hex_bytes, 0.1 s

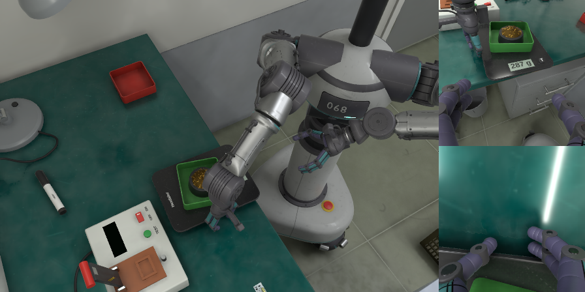R 12 830 346, 0 100 0, -78 0 -62, 27, tips 0 -19 96, 8 19 97, -8 19 97. L 182 719 455, -84 54 -7, -8 0 100, 70, tips 0 41 96, 8 -40 97, -8 -40 97. Camera 844, 1 84 55, 100 -1 0

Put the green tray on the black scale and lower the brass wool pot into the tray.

7B27F37FE800800802AAF8008008008008008008008008008018028027FE80080127F800800800800800800800800800
